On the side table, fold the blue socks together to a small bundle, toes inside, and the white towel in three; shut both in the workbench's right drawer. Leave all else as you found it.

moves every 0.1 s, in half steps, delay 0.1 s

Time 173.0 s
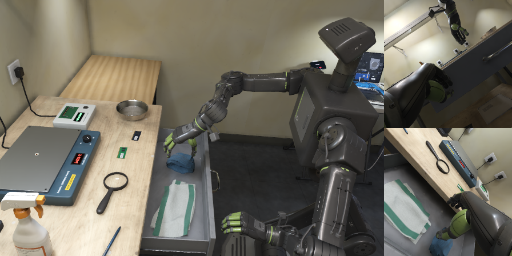C534 R504677468497599514401499486080t515499625i521594626m504594625r487594622l473595607e555632538 L548718419422560520558580485008t515464624i521442625m504442625r488441622l473439609e590657352

L451508524
L447504519500500500500
L434502514501494504500e471508522
L415502508501490510500e466514528
L403502508501488513500m499495503r500496501e468518533
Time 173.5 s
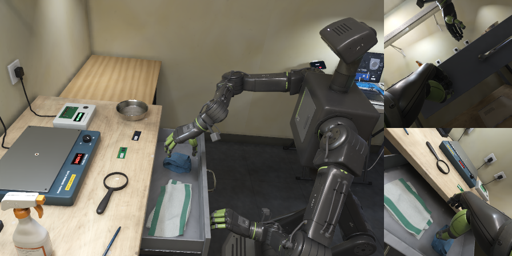C534 R505676468497599514401499486080t515499625i521594626m504594625r487594622l473595607e555632538 L533720423419557517555582488006t515465625i521442625m504446623r488444620l473439609e584660358

L401500505502488514500m499494503r499495502e469518534
L402500503502488514500m499493503e469518537
L404498502502488514500e469518540
L405496501501486513500m500493503r500496502
L405496501502486511500i500499501m500492503r500496502
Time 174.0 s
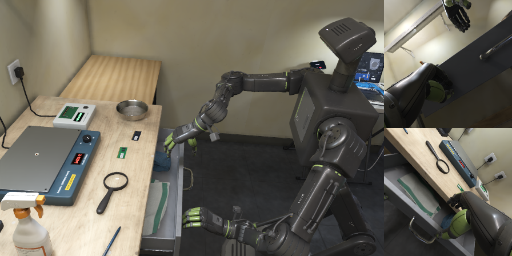C534 R504677468497599514401499486080t515499625i521594626m504594625r487594622l473595607e555632538 L509720424411545508545589495006t515465625i521443624m504445624r487442621l473439609e576666368

L405496501501486510500
L402496501500486511500m500491504r500496501
L404494499498484510500i500496502e467514561
L405494501500484508500m500491504e463512567
L409494499500486508500i500495502r500501499e469512570
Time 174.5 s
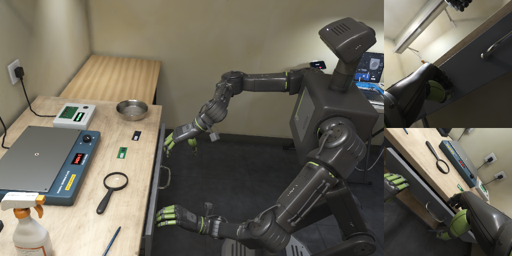C534 R504677468497599514401499486080t515499625i521594626m504594625r487594622l473595607e555632538 L485720424407538496537593501006t515465625i521445625m504443625r488438623l473439609e568671383

L415494500500488508500i500493502r500503499e475512573
L432494497e478506559
L451492497i501492502m499493502e483500540
L461492496
L466494499i501494501
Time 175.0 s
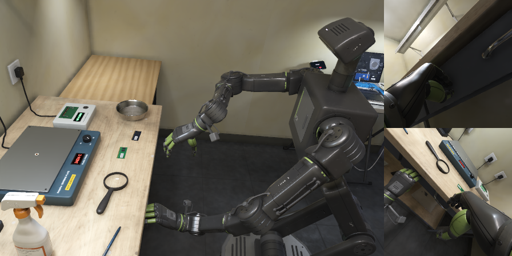C534 R504677468497599514401499486080t515499625i521594626m504594625r487594622l473595607e555632538 L469720423406534492534594503009t515465625i521444625m504439626r488441622l473439609e564673397

L473496498m500496502
L476500498i501491502m500495502
Li501489503
Li500488504
Li500487505
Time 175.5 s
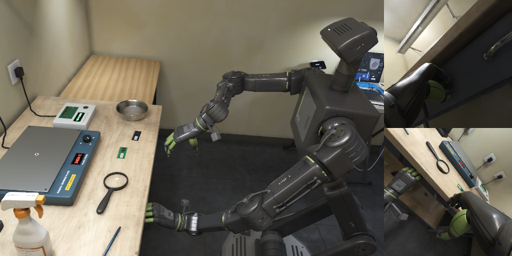C534 R505676468497599514401499486080t515499625i521594626m504594625r487594622l473595607e555632538 L468719423406533492533594503006t515465625i521446623m504442624r488441622l473439609e563673399

Li500486505m500493504
R504498502t500510500i500490500m500495500r500491500l500495502 L496500498i501485505
R520492504 L528498498i501484504
R532484503t499505500i500497500m500495500r500496500l500495502 L558492498499498499500i501485503
R542480502t499503500i500498500m500495500r500497500l500496501 L581488499500498497500i501497500m500502499
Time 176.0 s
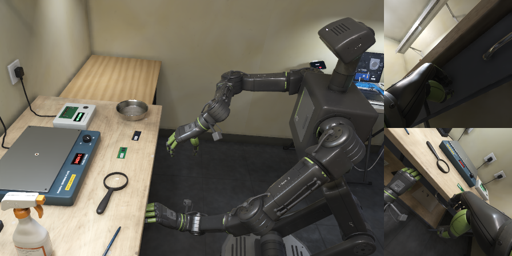C534 R508675468497599514401499486065t515508625i521585626m504589625r487587622l473590609e555632540 L474720423407535491535594503017t515465625i521432628m504436628r488441622l473439609e565672391

R547478500t500499500i500501500m500499500l500497500 L592480499500500494500t500511500i500497498m500494498r500490500l500491500e522486433
R545480502t501511500i500493500m500498500 L596474501500500492500t500523500i499488498m500483498r500480500l500480500
R532486503t500501500i500499500m500498500 L596472501501500486500t500524500i499484498r500481500l500481501
R514494503t501516498i500492499m500494499 L595470502502500482500m500485499r500487500l500486500
Rt499496500i500502500m500498500 L574474500501502486500m500493499r500491500l501493499
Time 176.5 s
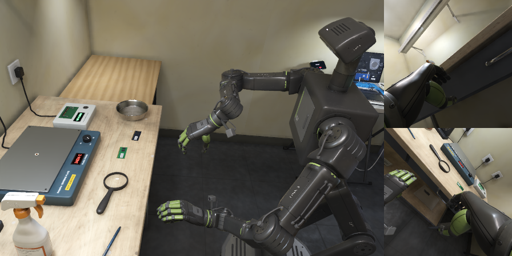C534 R517672468497599514401499486055t515514625i521582626m504585625r487585622l473587609e555631541 L499714423411545491544590505055t515488625i521418626m504419626r488421622l472418610e573668373

L537486501500502494500l500495499
hold
hold
hold
hold
L503498500
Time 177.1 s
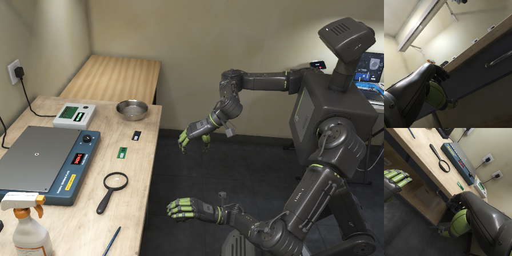C534 R517672468497599514401499486060t514509625i521584626m504584625r487585622l473587609e555631541 L503712423412547492547588504060t515491625i521416625m504416625r488415622l473414609e575666370

R504498499 L501498499
hold
hold
L501498501
hold
hold
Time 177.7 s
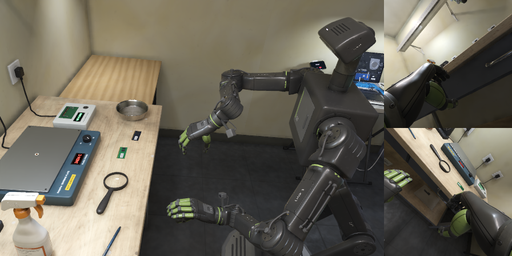C534 R517672468497599514401499486060t514509625i521584626m504584625r487585622l473587609e555631541 L503712423412547492547588504060t515491625i521416625m504416625r488415622l473414609e575666370

hold
hold
hold
hold
hold
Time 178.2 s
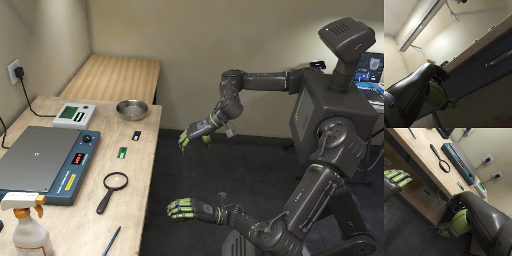C534 R517672468497599514401499486060t514509625i521584626m504584625r487585622l473587609e555631541 L503712423412547492547588504060t515491625i521416625m504416625r488415622l473414609e575666370

done
